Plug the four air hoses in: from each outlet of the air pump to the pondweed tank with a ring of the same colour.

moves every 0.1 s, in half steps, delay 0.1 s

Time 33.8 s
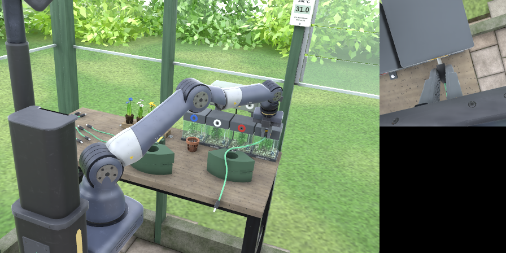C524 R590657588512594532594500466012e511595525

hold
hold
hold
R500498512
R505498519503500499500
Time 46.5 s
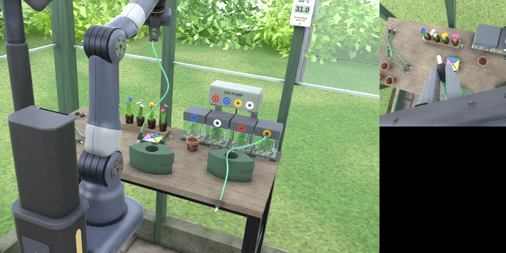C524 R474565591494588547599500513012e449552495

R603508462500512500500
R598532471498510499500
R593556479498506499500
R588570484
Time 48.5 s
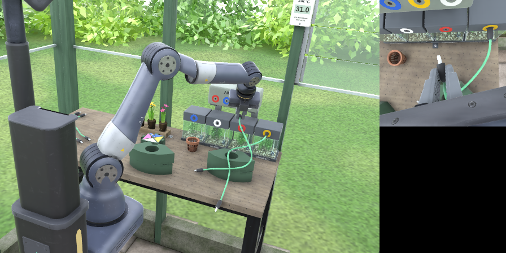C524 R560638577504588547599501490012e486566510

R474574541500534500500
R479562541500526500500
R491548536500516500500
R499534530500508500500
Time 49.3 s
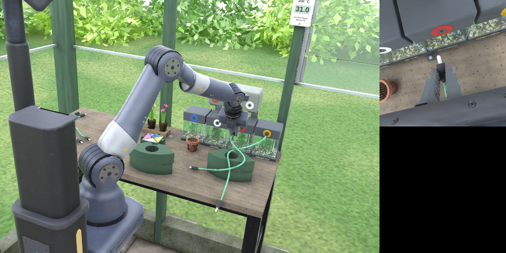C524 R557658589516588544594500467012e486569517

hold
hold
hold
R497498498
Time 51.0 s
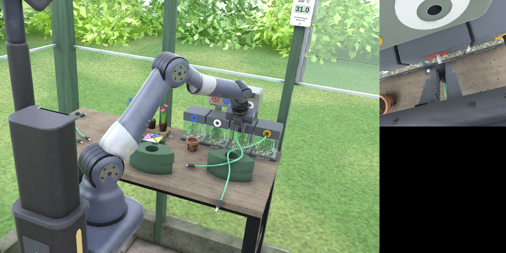C524 R564656596516589543594500466012e492574522

hold
R500498504
R501498503
hold
R501498503
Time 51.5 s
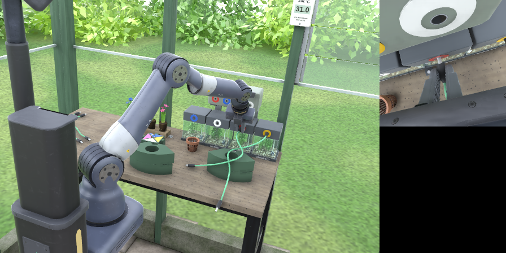C524 R564656597515589543594500466012e492575523

R503498511503500499500
R506498517
R509498524504500498500
R510498527
R513498530506502497500
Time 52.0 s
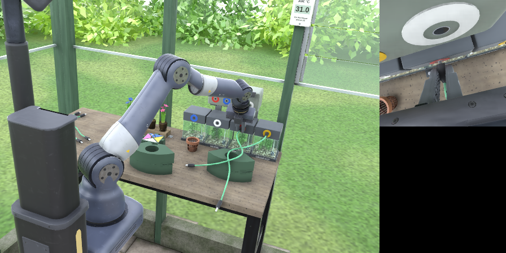C524 R564656598515589543594501467012e493577524

R513498533
R511498529
R511498529507500495500
hold
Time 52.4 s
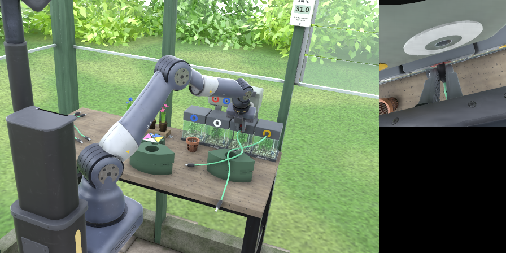C524 R565656599514589543594501466012e494577525

hold
R510498519
R506498510505502496500
R501498503504502498500
R499498497
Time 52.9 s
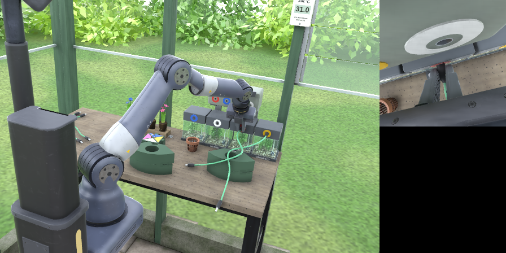C524 R565656599515589543594500466012e493576524

R498498496501500498500
hold
hold
R498498496500500500517
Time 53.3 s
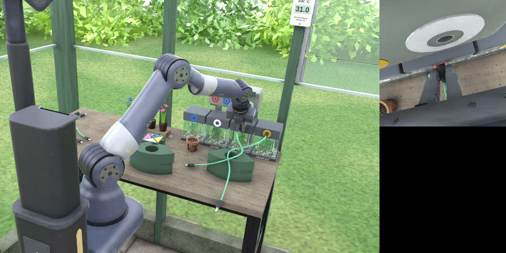C524 R565657599516589544594500466012e493576524

hold
hold
hold
R499496497
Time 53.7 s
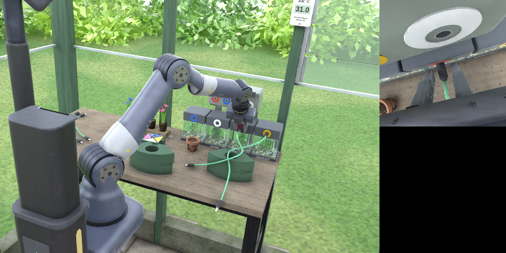C524 R565657599516589543594500466029e493576524

R496482491
R485468487
R457464491499502502500
R426470501499506502500
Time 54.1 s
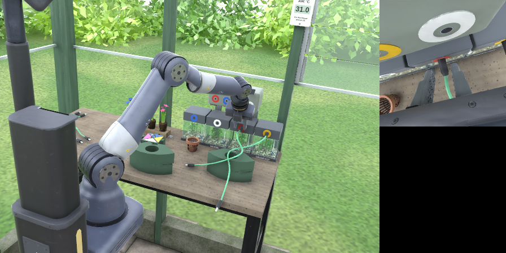C524 R561651597516589543594500465029e489572521

R405480512497508501500
R396490521497508501500
R391498525499508502500
R392498523499508502500
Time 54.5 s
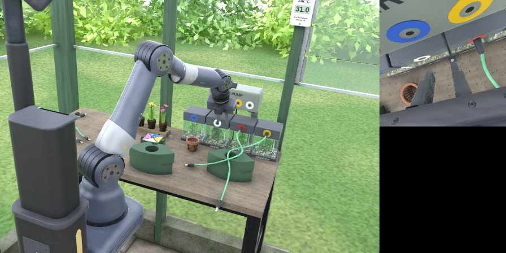C524 R539649601518589541591500460029e475564519

R392496523499508502500
R392496523499510502500
R392498523497510501500
R394498524497508501500
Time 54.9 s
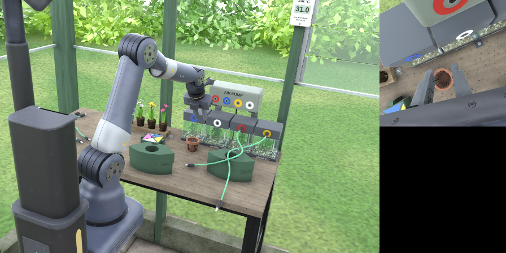C524 R516648606521590538588500453029e464560518

R391496525498508503500
R395496523498508503500
R394496524499508502500
R394494524499508502500
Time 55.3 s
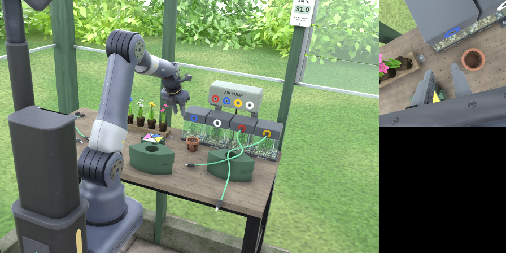C524 R493648612522591536585500448029e455558518

R394490527
R400482530
R401472535499496502500
R406462538498490503500
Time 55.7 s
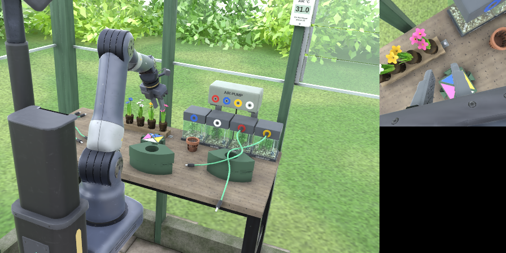C524 R470644618522591535585499447029e448559520

R412448544499484502500
R421440545499480502500
R427432550501474503500
R435430553502472501500
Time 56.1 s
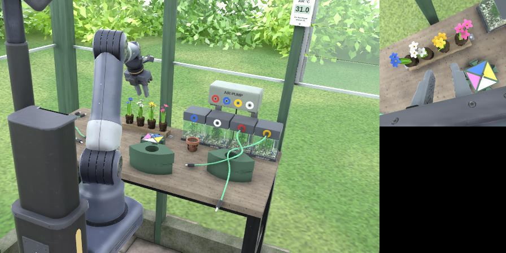C524 R453632629516592537592500460029e444560524

R433434556502472501500
R429450559500474500500
R428484560503484499500
R428514560
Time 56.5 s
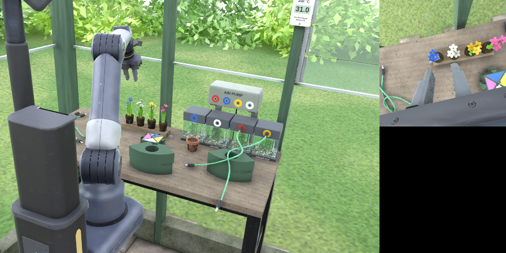C524 R437622642510591539597500476029e440566534

R434542554503502499500
R446562545504510500500
R453574538504514500500
R457576535504516500500
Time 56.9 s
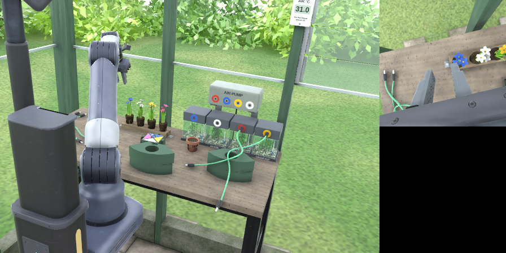C524 R424634652512591540596500471029e433575545

R458578533504518500500
R459578532503518499500
R459576532503516499500
R464568530503516499500
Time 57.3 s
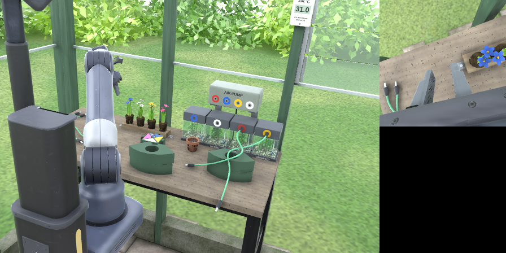C524 R415652660519590540591500458029e426587555

R472552521503512499500
R481534512503508499500
R493514505
hold
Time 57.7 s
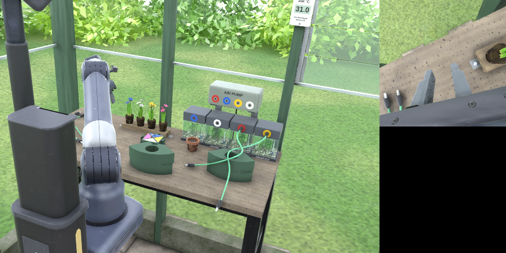C524 R410661664522589540588500452029e422595560

R501498498
hold
B500501500
B499508500
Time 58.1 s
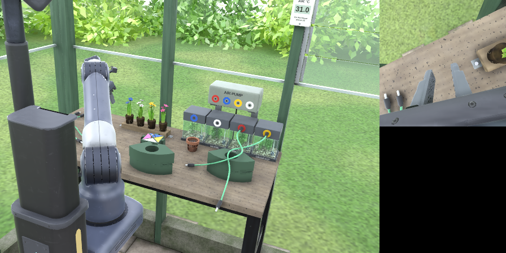C524 R410661664522589540588500452029e422595560

B496520500
R499498497 B493534501
B490545501
B488554501
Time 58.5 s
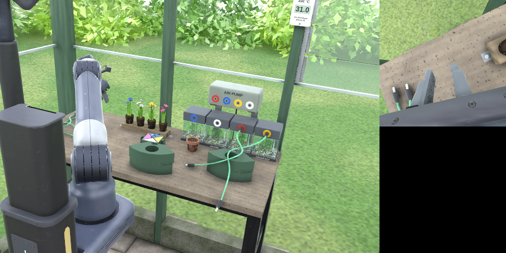C524 R397660665521589540588500453029e409594561

B488559501
B488558502
B489555502
B490548501
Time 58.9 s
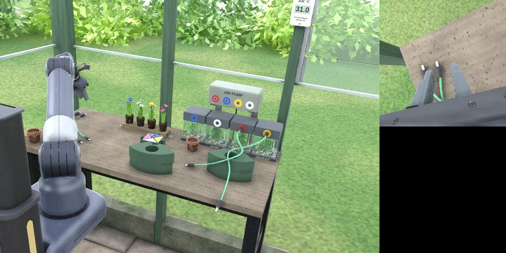C524 R370661669522589540588500453029e383595565

B492539501
B494526501
B497513500
hold
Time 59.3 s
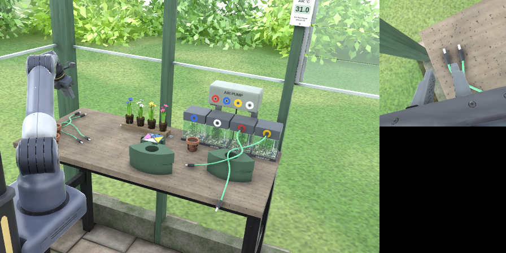C524 R357661670522589540588500453029e370594566

hold
hold
hold
hold
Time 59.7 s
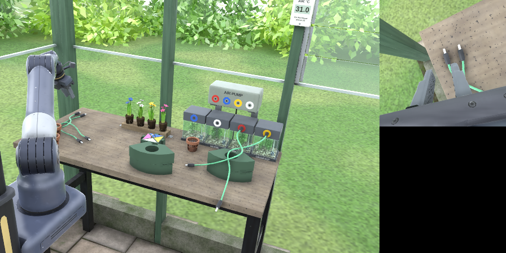C524 R358661670521589540588500453029e370595566

hold
R500502493494500503500
R499508490490500506500
R500528488496498502500
